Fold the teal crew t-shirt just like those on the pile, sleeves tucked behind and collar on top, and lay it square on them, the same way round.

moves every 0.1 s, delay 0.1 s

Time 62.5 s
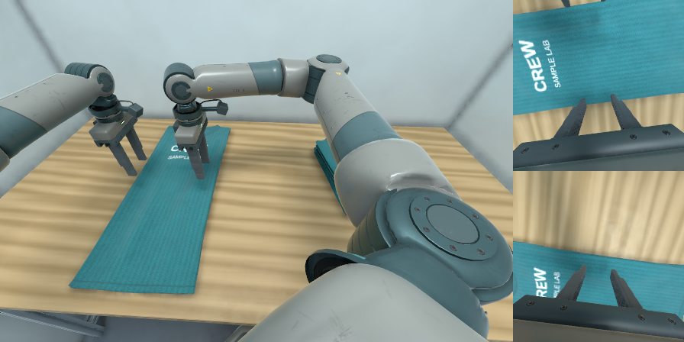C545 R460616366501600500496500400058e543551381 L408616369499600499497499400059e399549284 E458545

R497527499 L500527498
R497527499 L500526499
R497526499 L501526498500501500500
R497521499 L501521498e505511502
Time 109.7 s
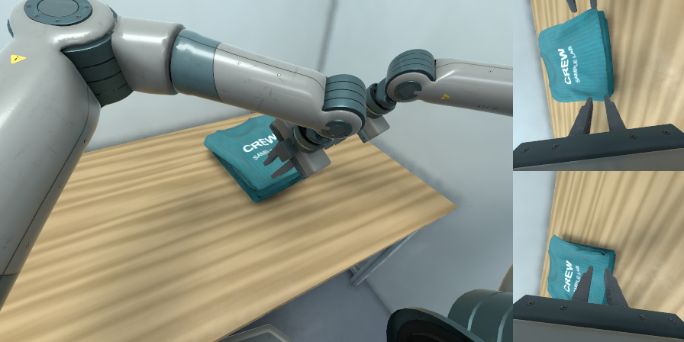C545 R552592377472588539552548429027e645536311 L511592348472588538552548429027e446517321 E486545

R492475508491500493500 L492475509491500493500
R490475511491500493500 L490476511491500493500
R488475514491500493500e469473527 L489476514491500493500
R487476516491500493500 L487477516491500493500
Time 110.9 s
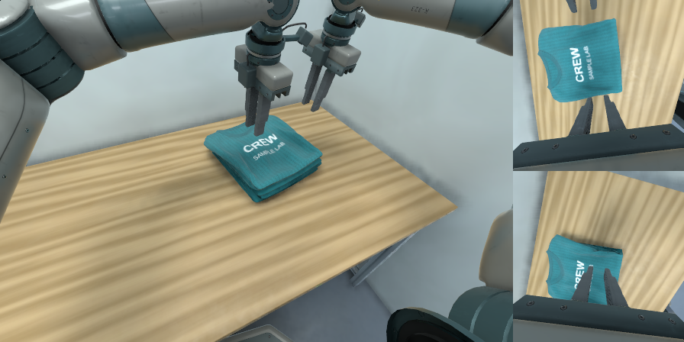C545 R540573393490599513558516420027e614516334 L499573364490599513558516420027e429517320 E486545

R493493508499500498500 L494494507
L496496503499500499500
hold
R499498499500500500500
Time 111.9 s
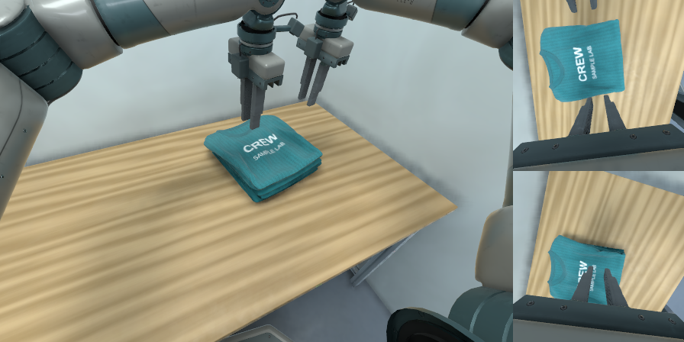C545 R538572396492599511559514420027e610515336 L497572366492599511558514420027e428518320 E486545

R499507523503500502500e493505506 L476507507503500502500
R499510531504500503500 L468510510504500503500
R499513539504500503500 L462513511504500503500e474505496
R499516544505500503500 L457516513504500503500
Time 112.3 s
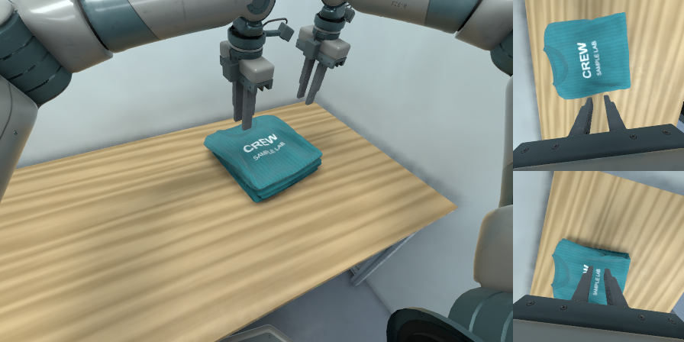C545 R538574404489598514558518421027e608517338 L490574369490598515558518420027e421519319 E486545

R499518547505500503500 L454519515505500503500
R498521547506500503500 L454521516505500503500
R497522545506500503500 L456523516505500504500
R496523543506500503500 L459524516504500504500
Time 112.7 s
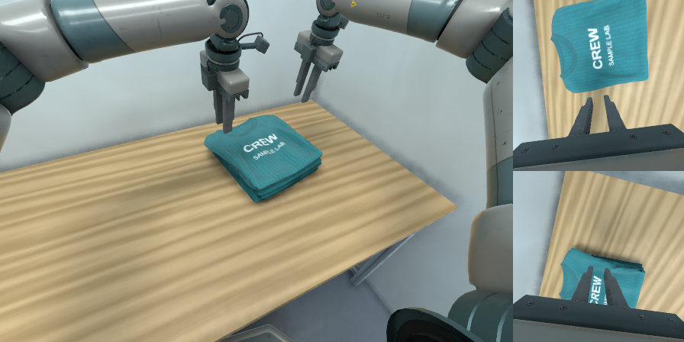C545 R538581419486597519558523422027e603523343 L476580374486597519557524422027e411522317 E486545

R495524539505500503500 L463524515504500503500
R494525536504501503500 L466525516504500503500
R493526533504501502500 L469526516
R491527530504500502500 L473527517503500502500
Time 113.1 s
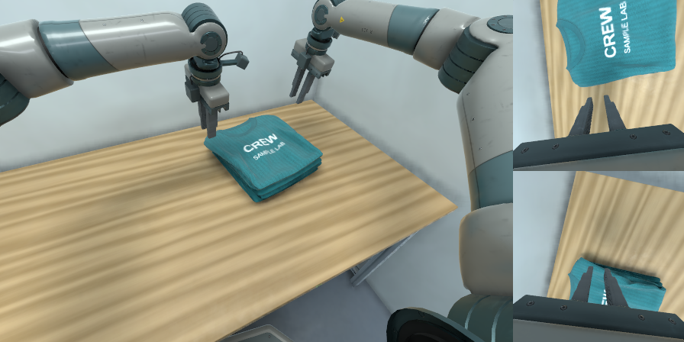C545 R536589432483596523557529423027e596529347 L464589379483596524556529423027e404527316 E486545

R491528528 L475528517503500502500e491516500
R490529526503500502500 L478529517
R490530523503500502500 L479530516503500502500
R490532519e476521510 L483532514
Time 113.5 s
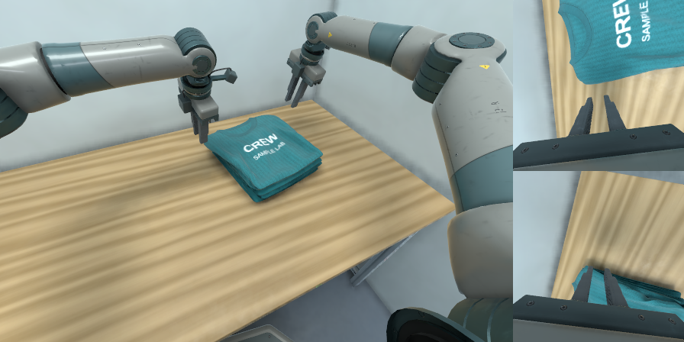C545 R533598442481595525556532424027e589536351 L457598385481595526556532423027e401532316 E486545

R492533515 L486534511
R493532510502500500500 L491533508
R496531505 L494532504
R497527502 L497527502501500500500
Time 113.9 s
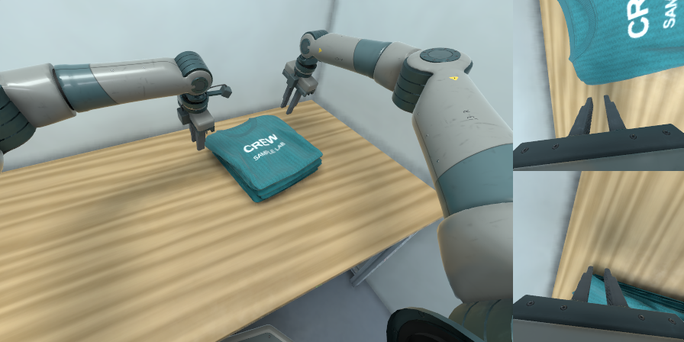C545 R531609447480594527556534424027e585542353 L452609389480594527555534424027e400539316 E486545

R498523499 L499523500
R498516498 L500517500
R498511497 L500512500
R498506498 L500507499
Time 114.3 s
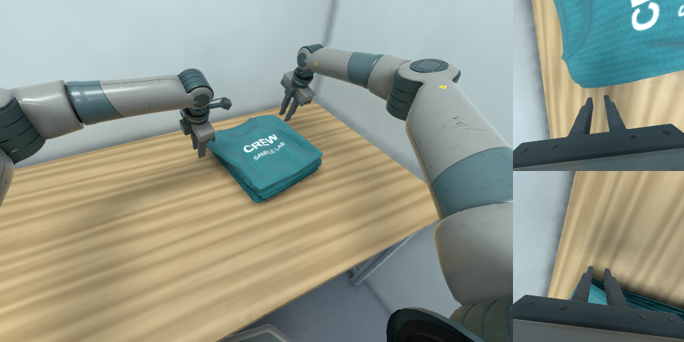C545 R531617447480594528556534424027e585545353 L452617390480594528555534424027e400544317 E486545

hold
L500500499
hold
hold
hold
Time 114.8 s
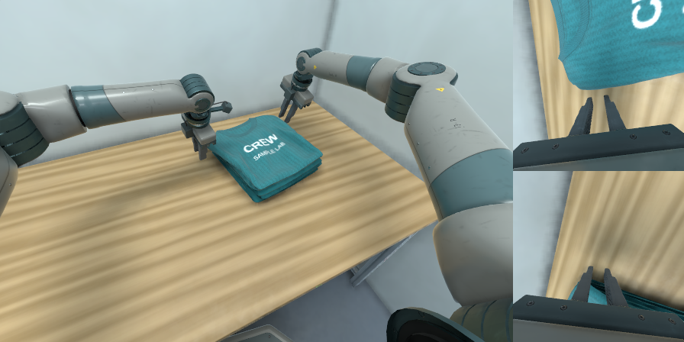C545 R530618447480594528556534424027e584546353 L452618390480594528555534424027e401544317 E486545

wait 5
R499499498 L500500499
R499500497 L501501499
R498501497 L501503500
R497503496 L502503501
R496503496 L503504502
R496503496 L504504502
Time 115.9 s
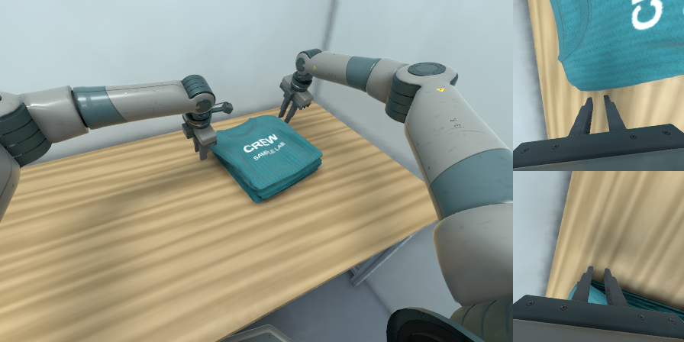C545 R530619447480594528556534424027e585546353 L453619390480594528555534424027e401545317 E486545

R496503495 L505504502
R495503495 L505503502
R494503494 L505503503
R493502494 L505502503
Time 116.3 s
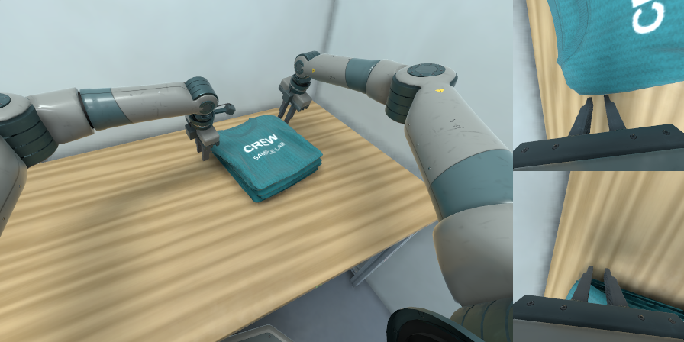C545 R528621446480594528556534424027e585546353 L455621391480594528555534424027e404546318 E486545

R492502493 L506502504
R492501493 L507502504
R491501492 L507502504
R491501493 L507501504
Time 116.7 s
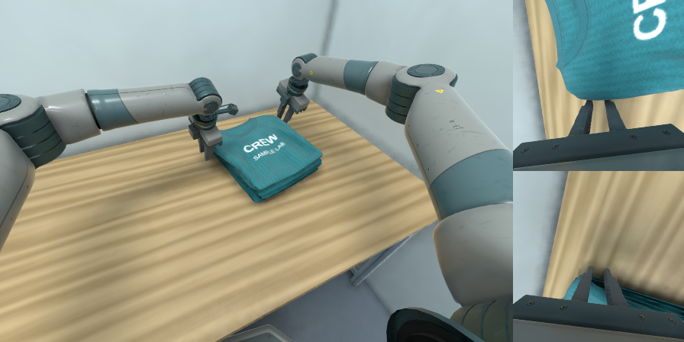C545 R526622444480594528556534424027e585546353 L457622393480594528555534424027e406547319 E486545

R492500493 L506500504
R493500494 L505500503
R495499495
L502500500
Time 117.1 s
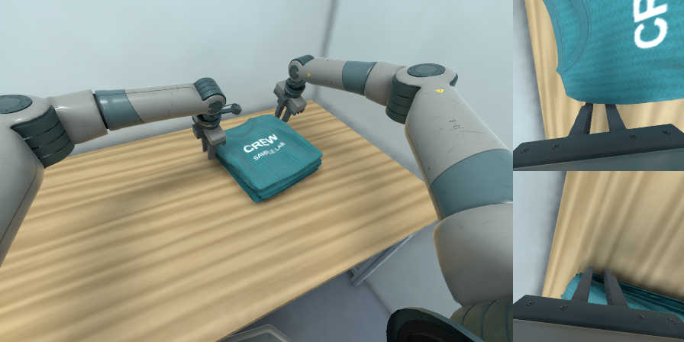C545 R524622442480594528556534424027e585546353 L459622395480594528555534424027e408548320 E486545

hold
L500499499
hold
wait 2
R502499501 L497499497e500498500
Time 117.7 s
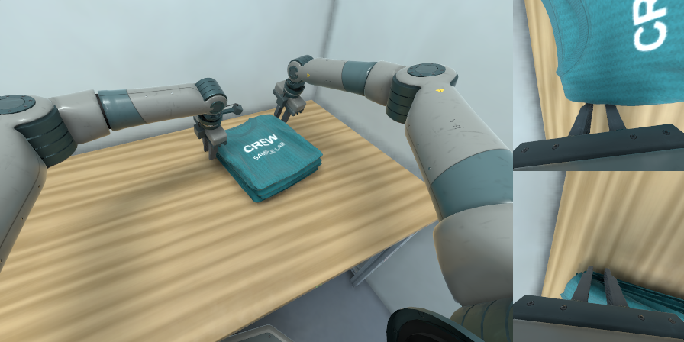C545 R523622442480594528556534424027e585546353 L459622395480594528555534424027e409548320 E486545

R506499503 L493499494
R512498507 L487498490
R516498510 L483498487
R516497510 L483497488
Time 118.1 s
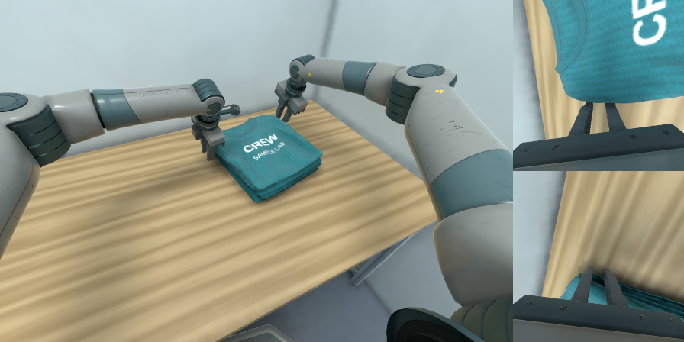C545 R526622444480594528556534424027e585547353 L456622393480594528555534424027e405546319 E486545

R512496508 L486497489
R508494505 L491495492
R506492503 L493493493
R505489501 L495490494
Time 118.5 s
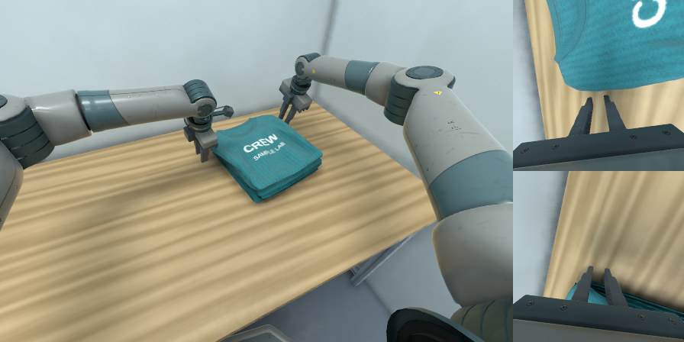C545 R530621447480594528556534424027e585547353 L453621390480594528555534424027e401546317 E486545

R505487500 L496487495
R504484499 L497485495
R503483499 L497483496
R502481499 L498482496
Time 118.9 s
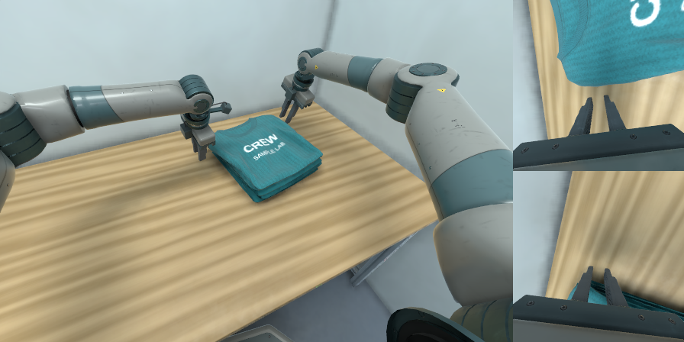C545 R532617447480594528556534424027e585545353 L452617389480594528555534424027e399543316 E486545

R501482498 L499482497
R501485498 L500485497
R500489497 L500489497
R500492498 L500493498
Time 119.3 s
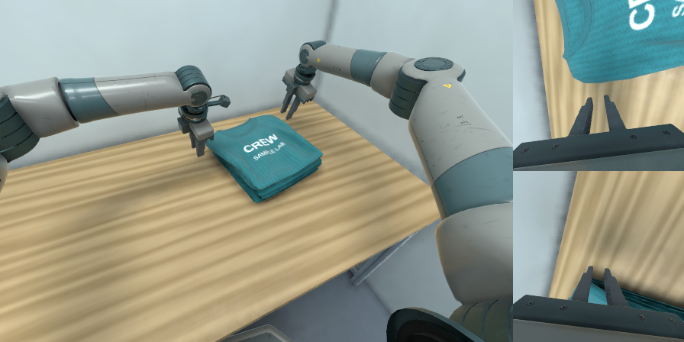C545 R532612447480594528556534424027e586543353 L452612388480594528555534424027e399541316 E486545

hold
hold
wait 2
R499500499499500500500 L499500499
R499502499498500499500 L499502500499500499500
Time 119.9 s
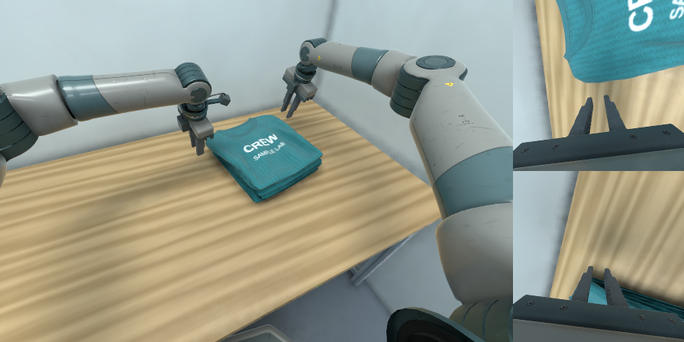C545 R532611447480594528556534424027e586543353 L452612388480594528555534424027e399540316 E486545

R498504499497500498500 L499505500498500498500
R497506499497500497500 L499506501497500497500
R497506499497500497500 L500507501496500497500
R497506499497500497500 L500506502496500497500
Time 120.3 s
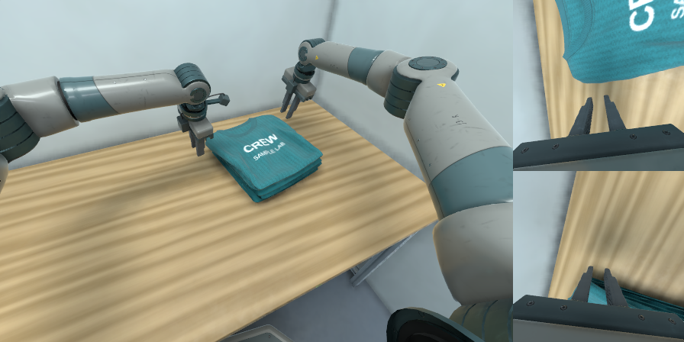C545 R532613447482595525556531423027e581544354 L452613389482595526556531423027e399542316 E486545

R497506498497500498500 L501506502
R497505498497500498500 L501505502497500498500
R496505498497500497500 L502505502497500498500
R496504498497500497500 L502505502497500497500
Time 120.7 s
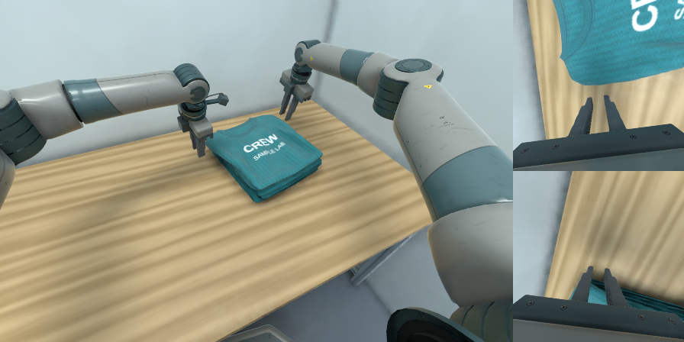C545 R531615447484596521557527422027e576545355 L452615390484596522557527422027e401544317 E486545

R496504498497500497500 L502505502497500497500e508504504
R496504497 L502505503
R495504496498500498500 L504504503497500498500
R495503496498500498500 L504503504
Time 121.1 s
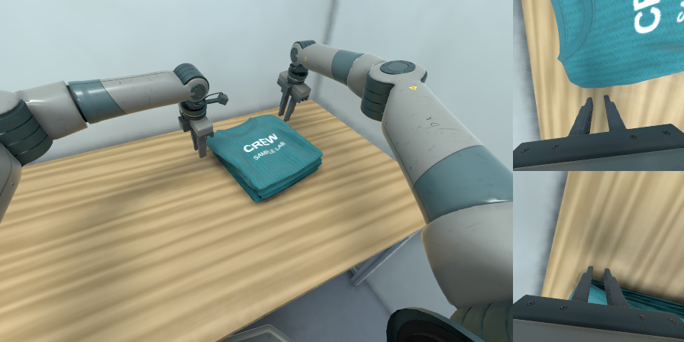C545 R530617447487597518558523422027e571546355 L453617391487597518558523421027e402544318 E486545

R495503496497500498500 L505503503497500498500
R495503495497500498500 L504503503498500498500
R494502495498500498500 L504503503498500498500
R495501494 L504502503
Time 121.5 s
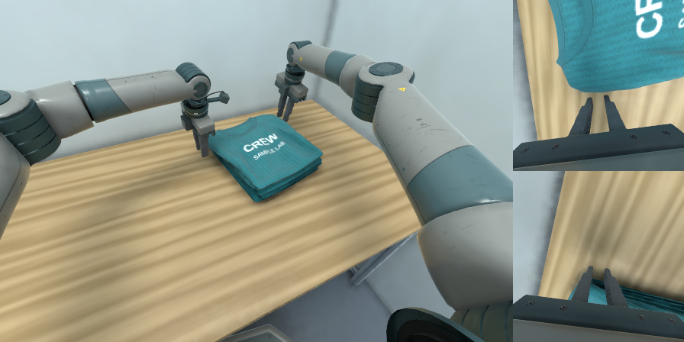C545 R528618447488598515558519421027e565547356 L454618392489598515558519421027e405545319 E486545

R496500494499500499500 L504501502499500499500
R496499494 L504500502
R495499494 L503499502
R494499494 L503499502
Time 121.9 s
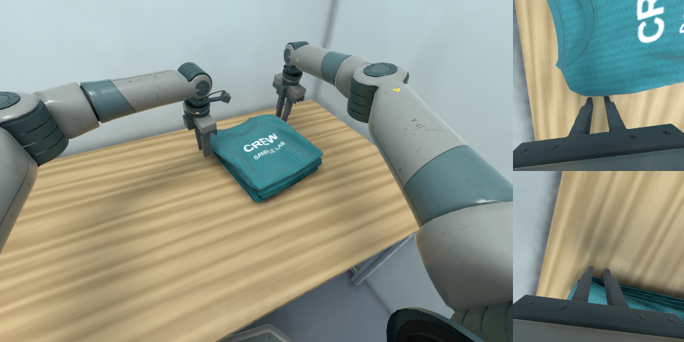C545 R527619446490598514558517421027e564547356 L456619393490598514558517421027e407546320 E486545

R494498493 L503498502
R494498493 L504498502
R493498493 L504498502
R493498493 L505498502
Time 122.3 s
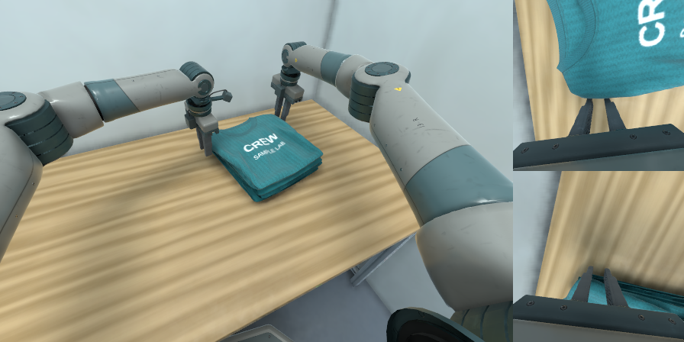C545 R525618444490598514558517421027e566546356 L457619394490598514558517421027e409546320 E486545

R493498493 L505499502
R493498493 L504498502
R494498493e495496500 L504498502
R494497493e496498500 L504498502
